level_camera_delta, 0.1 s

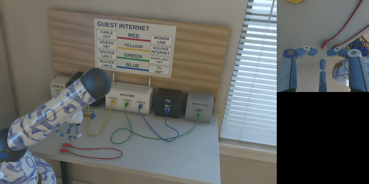R -280 797 1061, -30 95 -8, -9 -11 -99, 27, tips 0 -24 133, 18 10 133, -18 10 133. Base. Camera 848, 2 47 88, 100 -4 0

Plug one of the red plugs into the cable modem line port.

R499509494500500500495t500503498i497499498m503498498 B500500500
